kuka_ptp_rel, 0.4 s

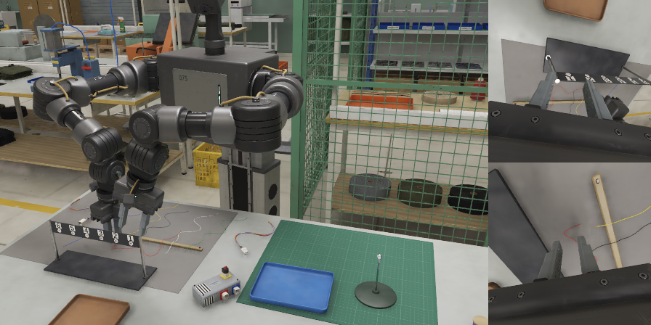R joints 91 8 -114 103 -68 -5 89, 461 -79 847, 3 -4 -100, -99 -10 -2, 25. L joints 94 27 -94 104 -69 2 4, 531 99 972, 9 -30 -95, 27 -91 31, 44. Torso joints 745. Base. Camera 1154 894 1537, -75 -54 -38, -58 82 -3

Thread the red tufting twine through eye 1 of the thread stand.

R: PTP_REL {A1 -2.84, A2 2.89, A3 0.75, A4 -1.00, A5 2.32, A6 -2.21, A7 4.59}
L: PTP_REL {A1 0.00, A2 0.05, A3 0.01, A4 0.02, A5 0.01, A6 0.00, A7 -0.03}
